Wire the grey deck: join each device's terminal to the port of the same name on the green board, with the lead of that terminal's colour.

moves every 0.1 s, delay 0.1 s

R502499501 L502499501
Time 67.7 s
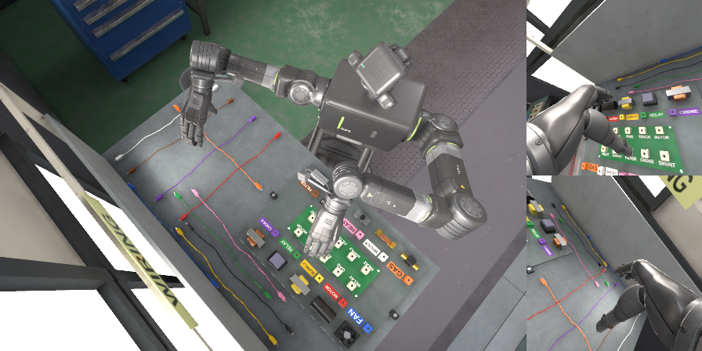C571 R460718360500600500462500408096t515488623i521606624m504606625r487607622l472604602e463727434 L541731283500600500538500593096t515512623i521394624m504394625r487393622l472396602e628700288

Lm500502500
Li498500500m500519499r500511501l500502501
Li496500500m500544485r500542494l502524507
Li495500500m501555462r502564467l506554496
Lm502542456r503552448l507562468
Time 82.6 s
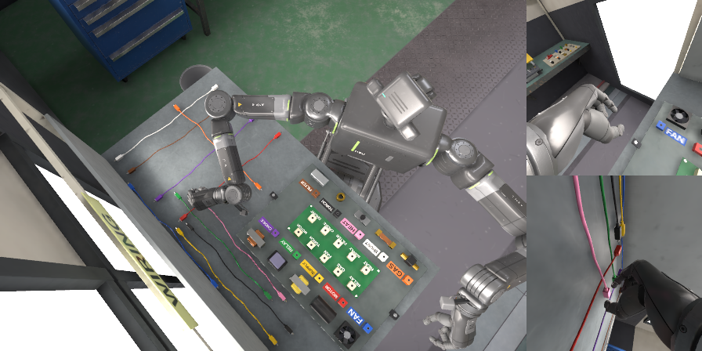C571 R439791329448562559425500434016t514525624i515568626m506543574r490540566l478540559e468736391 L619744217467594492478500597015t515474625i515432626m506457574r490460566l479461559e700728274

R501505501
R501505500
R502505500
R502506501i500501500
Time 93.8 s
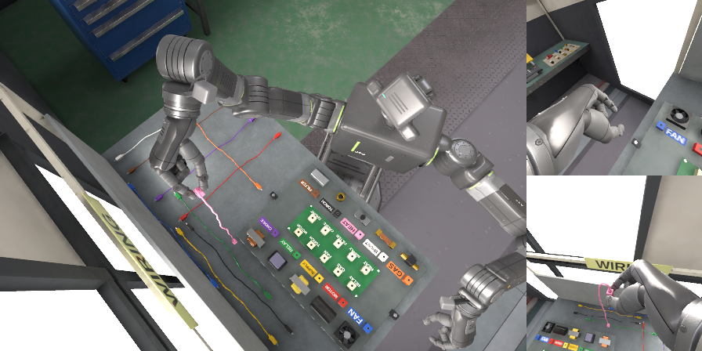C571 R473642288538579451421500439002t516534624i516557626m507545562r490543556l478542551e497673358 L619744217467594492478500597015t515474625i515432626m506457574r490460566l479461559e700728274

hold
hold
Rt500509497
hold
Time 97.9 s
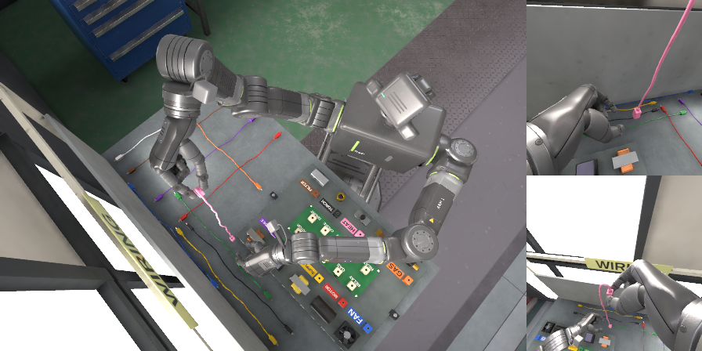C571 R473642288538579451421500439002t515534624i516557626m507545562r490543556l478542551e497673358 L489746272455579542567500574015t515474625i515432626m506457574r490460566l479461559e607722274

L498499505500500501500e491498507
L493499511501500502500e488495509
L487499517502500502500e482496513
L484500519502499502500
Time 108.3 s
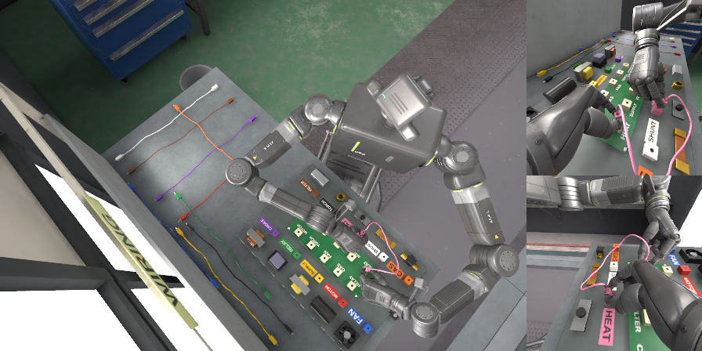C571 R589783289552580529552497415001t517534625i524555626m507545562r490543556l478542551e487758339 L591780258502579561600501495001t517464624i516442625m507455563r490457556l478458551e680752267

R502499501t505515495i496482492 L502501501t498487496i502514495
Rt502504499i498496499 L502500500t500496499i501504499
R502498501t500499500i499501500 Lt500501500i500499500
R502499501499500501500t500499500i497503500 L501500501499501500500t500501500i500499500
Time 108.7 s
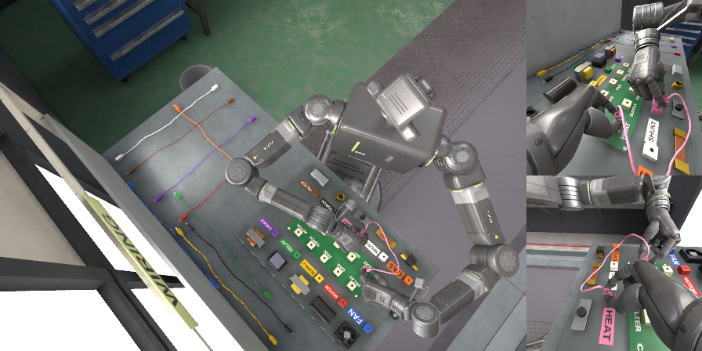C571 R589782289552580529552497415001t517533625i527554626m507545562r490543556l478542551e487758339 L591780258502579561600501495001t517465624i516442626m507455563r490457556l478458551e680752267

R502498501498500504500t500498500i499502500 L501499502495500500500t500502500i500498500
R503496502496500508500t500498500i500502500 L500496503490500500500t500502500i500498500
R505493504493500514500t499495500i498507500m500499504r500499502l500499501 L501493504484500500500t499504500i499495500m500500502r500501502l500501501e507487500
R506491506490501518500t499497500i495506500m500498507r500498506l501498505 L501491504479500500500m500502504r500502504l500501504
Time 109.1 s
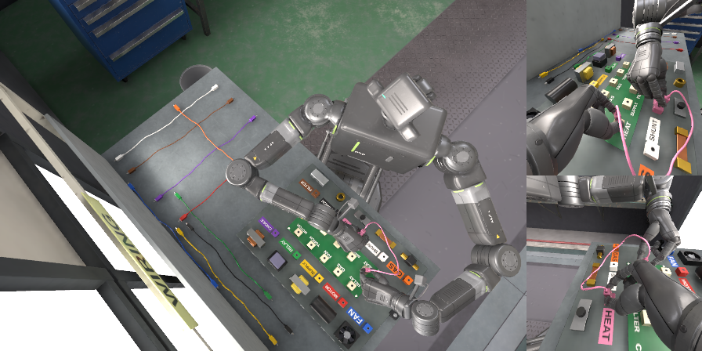C571 R589782289548584527552497415005t517531625i524558626m507545562r490543556l478542551e487756337 L591780258503583556600500495005t517467625i516439626m507455563r490457556l478458551e681751267

R507490506489501520500i494505500m500498508r500499504l501497505 L501490504477500501500t498502500i499498500m500501507r500503505l500501503
R506492505490500519500t499501499i494502499m500500506r500498506l500499504 L501492505478500501500m500500504r500501506l501501505
R505494503492500515500m500501505r500499505l500500503 L500494504482500501500m500500502
R504496502494500511500i497500500 L501496503488500500500m500500502r500500504l500500503
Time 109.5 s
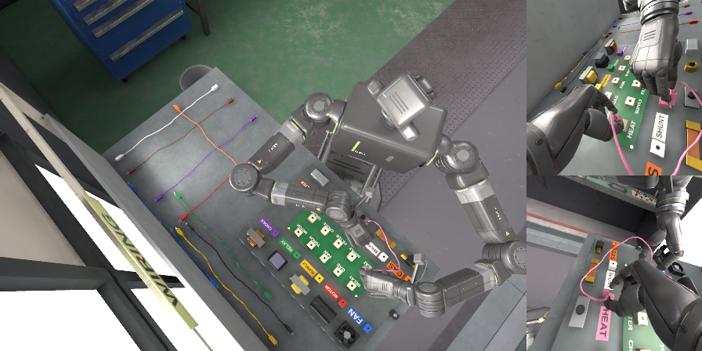C571 R590779291524596514552499415010t516528625i518564626m507543571r490541561l478540556e492746328 L590777258502596528600500494009t516470625i515436626m507456569r490460561l478460555e686745268

R502498502i498500500 L501497502494500500500l500500502
R502498501499500502500r500500501l500500501 L501499501m500500502r500500502
Lm500500502
Lm500500502r500500501l501500501
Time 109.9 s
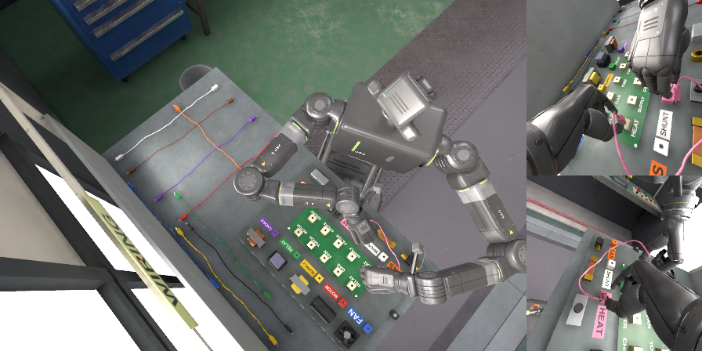C571 R590778291515599509552500415010t516529624i515564625m507544574r490540565l478540558e495743324 L590776258502599517600499495009t515470625i515436626m507457570r490460565l478460558e688743268

R501500501 Lm499500502
Rl501499501 Lm499500502l500501501
Lm500500502l500501501
L502501501
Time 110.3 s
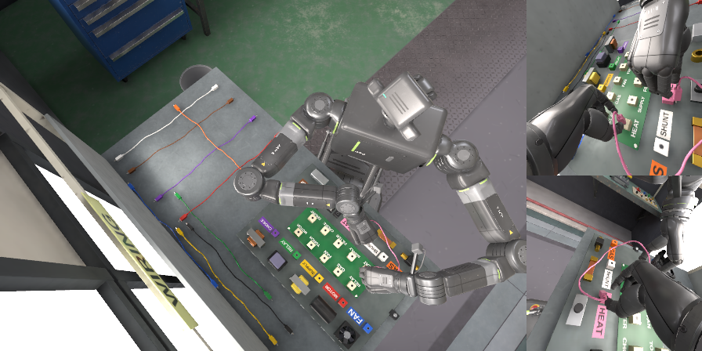C571 R590778291515599509552500415010t516529624i515564625m507544574r490540566l478540559e495743324 L590776258502599517600499495009t515470625i515436626m506457573r490460566l479460559e688744268

hold
hold
hold
R502500502t499504500i500495500 L501499501t500495500i501507500
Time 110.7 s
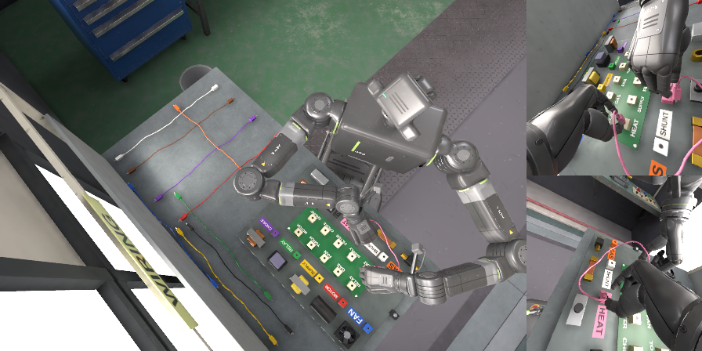C571 R590778291515599509552500415010t516529624i515564625m507544574r490540566l479539559e495743324 L590776258502599517600499495009t515470625i515436626m507457574r490460566l479461560e688744268

R502501504 L502498502
R502501505501500500500i501495500 L502497503t500495500i501507500
R501501504t500503500i501495500 L502498503501500501500t500499500i501505500
Rt500503500i500495500 L502499502t500493498i501508497m500500499r500500499l500500499
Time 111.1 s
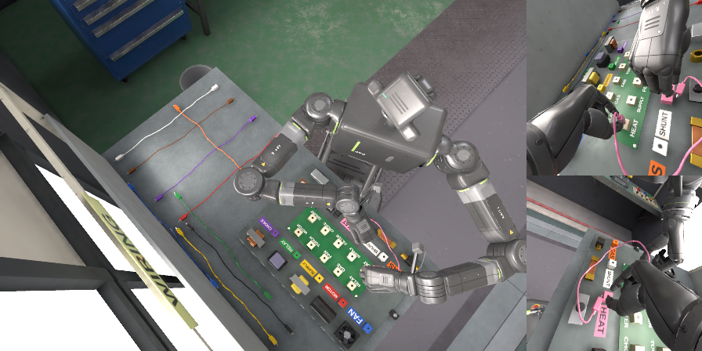C571 R590778292515598509552500414004t515532624i516560625m507544574r490540566l479539559e495743324 L591776259502599517600499495003t515467625i516441626m507457574r490460566l479461560e688744268

Rt500503500i500495500 Lt500487496i502514495m500500497r500500497l501500497
Rt500503500i500495500 Lt501483495i503516494
Rt500504501i501495500 Lt501484495m500500497r500500497l501499497
Rt500504500 Lm500500497r500500497l501499497
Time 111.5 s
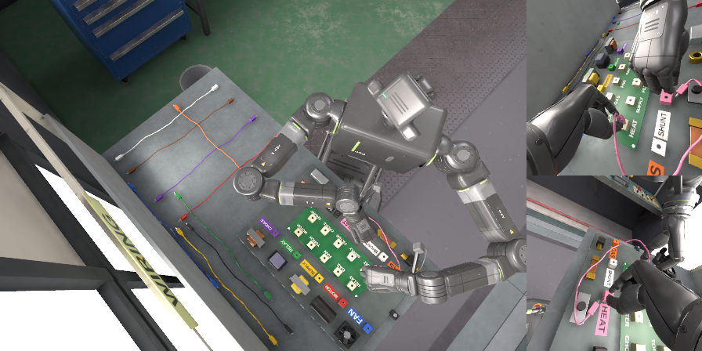C571 R590778292515598510552501414000t515536624i516554626m507544574r490540566l479539559e495743324 L591776259501598518600500495001t515466625i516443626m507457572r490460564l479461557e688744269

Rt500504500 Lm500500497
Ri500498499 Lm500500497r500500497l500500498
Rt501506498i501494498r500500499 Lm500500497r500500497l500500498
Ri500496498m500500498r500500498l500500499
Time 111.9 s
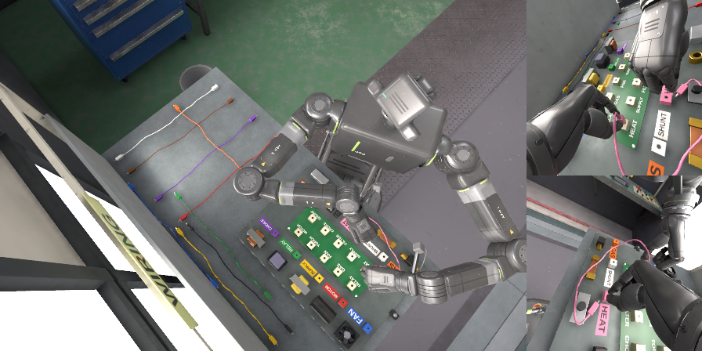C571 R590778292515598510552501414000t515538625i517550625m507544574r490540566l479539559e495743324 L591776259501598518600500495001t515466625i518443626m507457568r490460561l479460555e688744269

R502500501t501502499i500501500m500500499r500500499 Lm500500497r500499497l500499498
Rt500496500i499509501m499500500l501500500
Rt500492500i498516501m500500502r500500501l500500501
Ri498516501 Lm500499498r499499499l500499499
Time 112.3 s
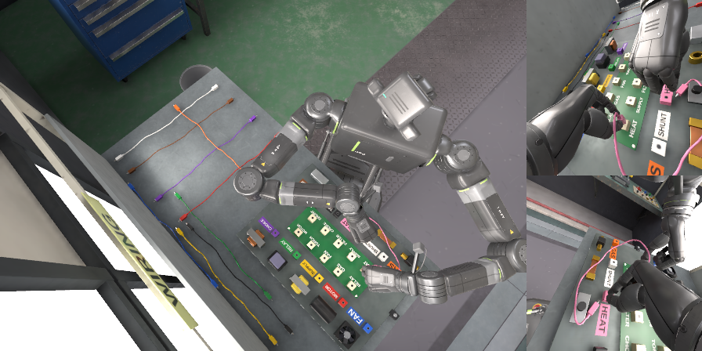C571 R590778292515598510552501414000t515537625i517549625m506544573r490540565l479539559e495743324 L591776259501598518600500495001t515466625i518443626m507457565r490459557l479459552e688744269

Ri499510499m500500501r500500501l500500501
hold
Lm500499499r500498499
hold
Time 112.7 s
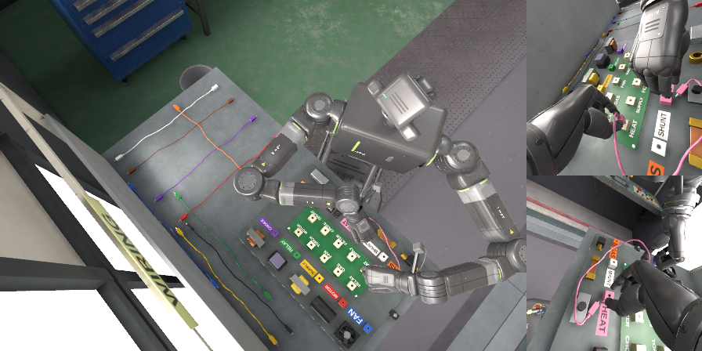C571 R590778292515598510552501414009t515530625i516564625m506544574r490540566l479539560e495743324 L591776259501598518600500495002t515466625i518443626m507455563r490457556l478458551e688744269

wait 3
R501500501499500500500
hold
hold
R502499501
hold
hold
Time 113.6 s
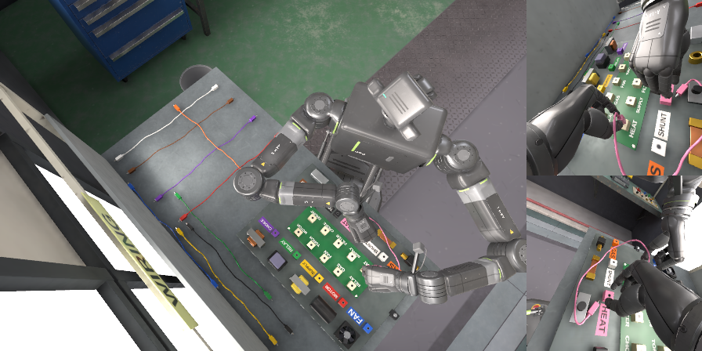C571 R590778292515598509552500414009t515530625i516564625m506544574r490540566l479539560e494743324 L591776259501598518600500495002t515466625i518443626m507455562r490457556l478458551e688744269

hold
Lt501487496i501514495m500500501r500500501
Lt501494498i500505497m500501505r500501502l500501501
Lt500502499i499496499m500502510r500501505l501502506
Lt500504499i498493499r500502505l501502505
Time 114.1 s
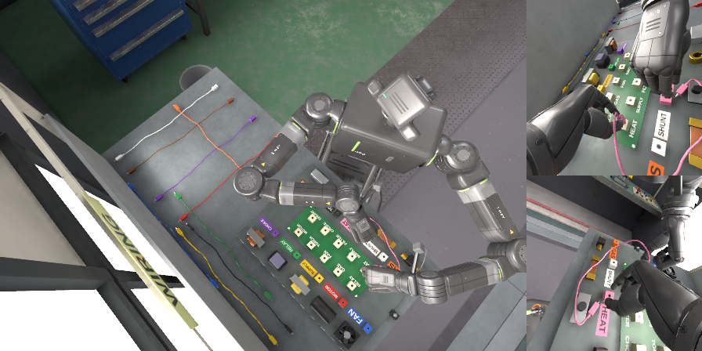C571 R590778292515598509552500414009t515530625i516564625m506544574r490540566l479539560e495743324 L591776259501598518600500495002t515466625i517443626m507455564r490457557l478459551e688744269

Lt500505500i498493500r500501504l500501504
Lm500500502
Lt500502500i499498500m499500502r500500502l500500502
Lr500500502
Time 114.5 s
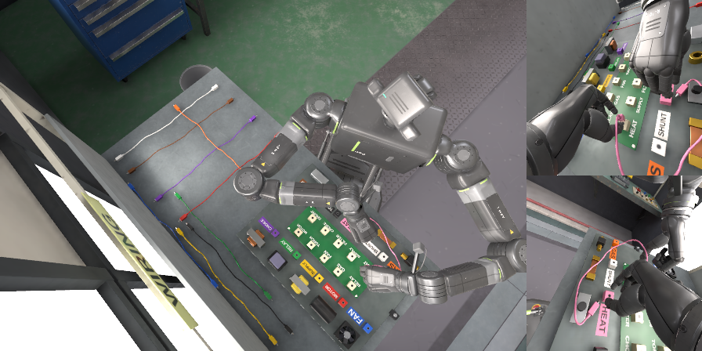C571 R590778292515598509552500414009t515530625i516564625m506544574r490540566l479539560e495743324 L591776259501598518600500495009t515471624i515436625m507457573r490459562l478461557e688744269

Lr500500502
Lt500499500r500500502l501500502
hold
L501499501499500500500r500501501
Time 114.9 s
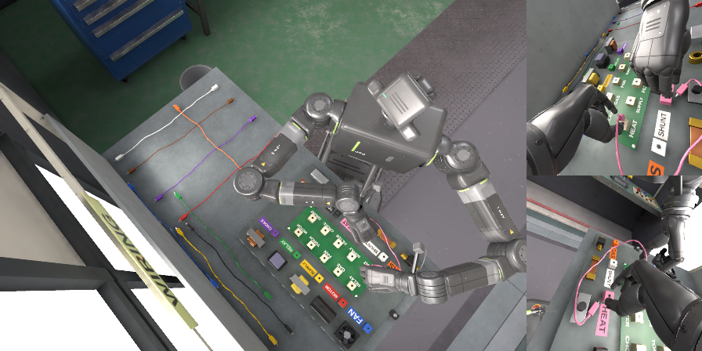C571 R590778292515598509552500414009t515530625i516564625m506544574r490540566l479539560e495743324 L591776259501598518600500495010t515471624i515435625m506457574r490459564l479461558e688744269

Lr500501501
hold
hold
hold
Rt500496500i500505500 Lt500505500i500496500
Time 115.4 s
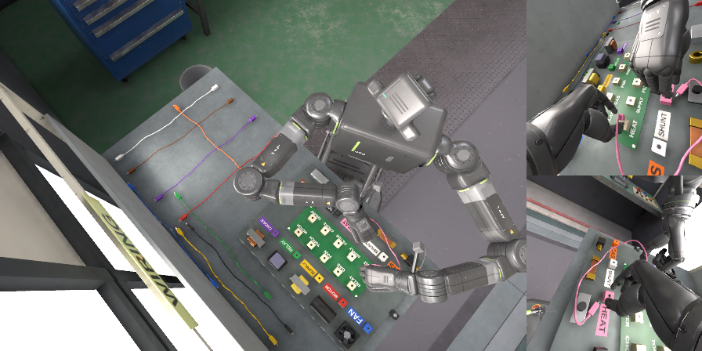C571 R590778292515598509552500414009t515530625i516564625m506544574r490540566l479539560e495743324 L591775259501599517600500495009t515470624i515435625m506457574r490460566l479461560e688744269

hold
Rt500496500
Ri499501500
hold
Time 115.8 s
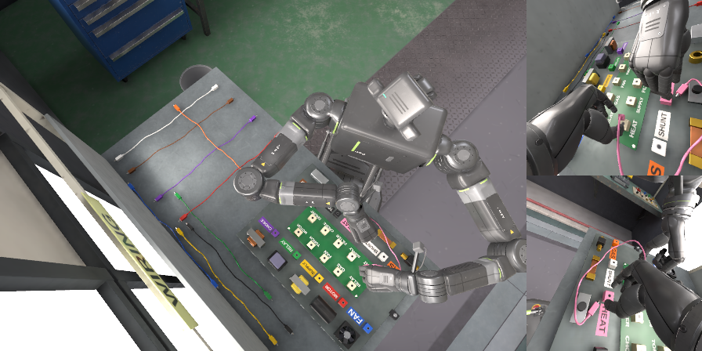C571 R590778292515598509552500414015t515526625i516568625m506544574r490540566l479539560e495743324 L591775259501599517600500494015t515475624i515432625m506457574r490460566l479461560e688744269

hold
hold
hold
R501497500 L501497500
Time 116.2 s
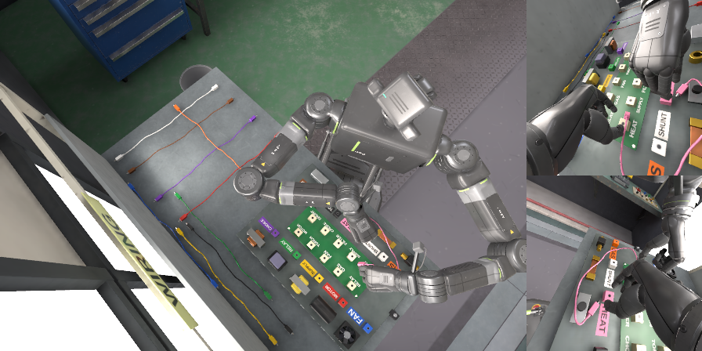C571 R590778292515598509552500414016t515525625i515568625m506544574r490540566l479539560e495743324 L591775259501599517600500495016t515475624i515432625m506457574r490460566l479461560e688744269

R501492500 L501493500
R495480497 L501482494
R485466492500501500500 L502470483500499500500
R471456487500505500500e479472517 L504460474500494500500
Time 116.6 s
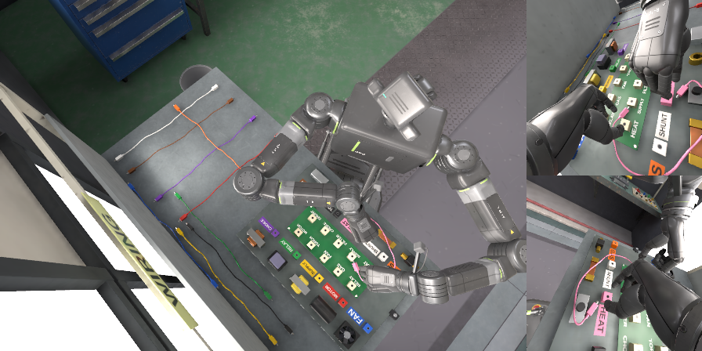C571 R590775292515598509552500415016t515525625i515568625m506544574r490540566l479539560e494741324 L591772258501599517600500495016t515475624i515432625m506457574r490460566l479461560e688742268

R459455486501511499500e473473526 L509459472501487500500e496479496
R450459488501517498500 L515463474502480501500
R446468491501522497500 L520472478503474501500
R444479493501525497500 L523481481503470501500
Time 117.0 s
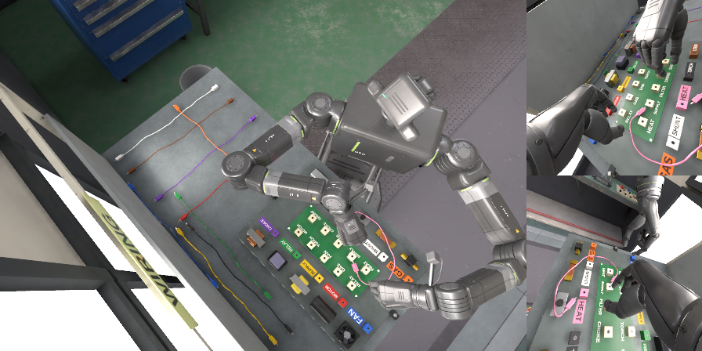C571 R574757287518598507539500408016t515525625i515568625m506544574r490540566l479539560e485730333 L593757247498598519599500511016t515475624i515432625m506457574r490460566l479461560e688735267

R445488494501526497500 L523489483503468501500
R446494494501526497500 L523495484503468502500
R447498495501526497500 L523499486503469502500
R447500495500526497500e485502537 L523500487503469502500
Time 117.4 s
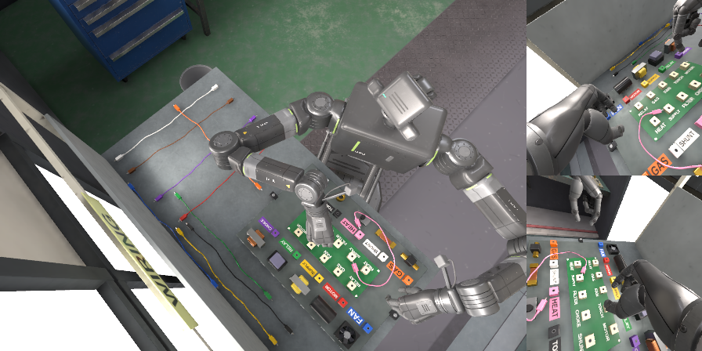C571 R551751284524597501504500400016t515525625i515568625m506544574r490540566l479539560e475729349 L601751240488597520585500552016t515475624i515432625m506457574r490460566l479461560e697732272

R447500496500526498500e487501536 L523500487503469503500e515495511
R447500496499526498500e490501533 L523500487502469503500
R447500496499526497500 L523499487501469503500
R447501495499526497500 L523501487501469503500
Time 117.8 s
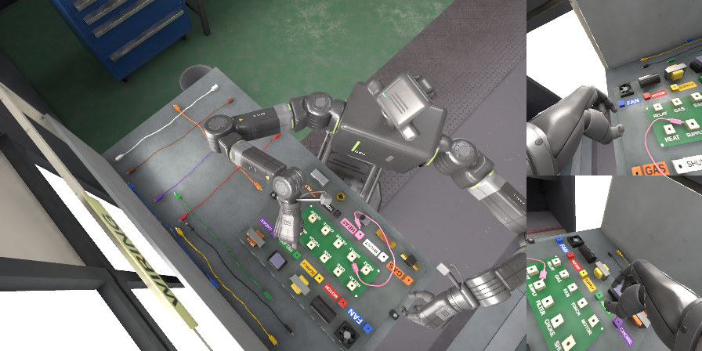C571 R528751282527596491468500405016t515525625i515568625m506544574r490540566l479539560e470729364 L610751234476596516555500584016t515475624i515432625m506457574r490460566l479461560e705730278

R446499494498526498500 L522500485501468504500
R446499494498525498500 L522500484501469504500
R446499493498525498500 L522500483501470503500
R450500494498523498500 L520500484500473503500
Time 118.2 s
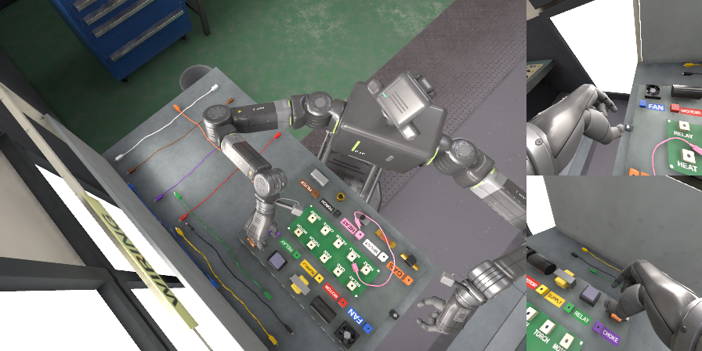C571 R505751279526594479436500423016t515525625i515568625m506544574r490540566l479539560e469730373 L618751227467594504514500599016t515475624i515432625m506457574r490460566l479461560e709730281

R459500494498519499500 L516500486500477503500
R472499496498513500500 L511500490500484502500
R484499498499508500500 L507500494500491501500
R494499500 L504500498500496500500
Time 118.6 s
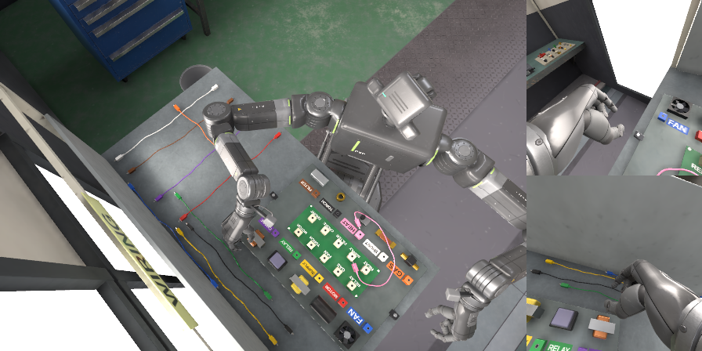C571 R487751277521593470418500443016t515525625i515568625m506544574r490540566l479539560e468731375 L624751220463593493481500598016t515475624i515432625m506457574r490460566l479461560e708730280

hold
hold
hold
R506499499500500501500t500503500i500499500e500497497 Lt500499500i500501500
R513500498501499501500t501507499i501494499m500500499r500500499l500500499 Lt500496499i500504499m500500499l500500499e497497497
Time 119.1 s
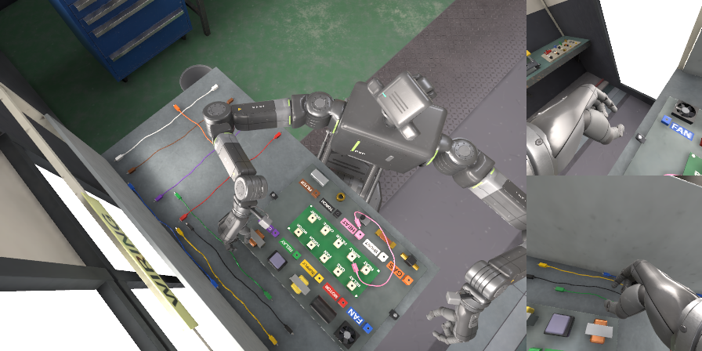C571 R485751277521593469416500446016t515525625i515568625m506544574r490540566l479539560e468731375 L625751220464593492477500597016t515475624i515432625m506457574r490460566l479461560e708730280

R529500496502497502500t500503500i500498500m500499500r500500501l501500500 Lt500499500i500502500m501500500l500501500
R544501494503496503500t500503499i500497499m500499500r501500500 Lt500499500i500501500l500501500
R556502491504495503500t500507498i500494498m500500498r500500498l500500499 Lt501496499i501505499m500500499r500500499l500500499
R561502490505495504500t500499500i500500501m500501500r499500500l499500500 Lt500500501i500501500m499500500r500500501l500499500
